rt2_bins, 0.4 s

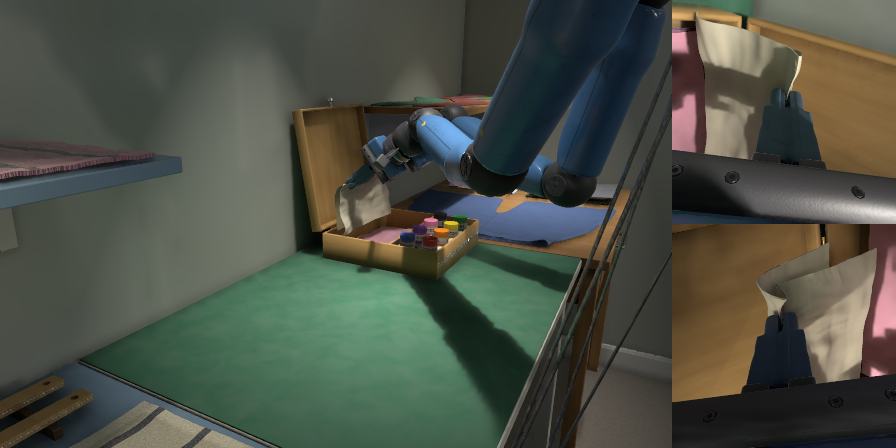R 616 -360 184, 79 0 -61, -61 0 -79, 2. L 614 -197 184, 79 1 -62, 62 0 79, 2. Base. Camera 19 847 426, 51 -82 -27, -85 -52 -1

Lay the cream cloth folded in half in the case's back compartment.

0 138 122 117 129 135 129 255 138 121 118 128 135 128 255 128 128 128
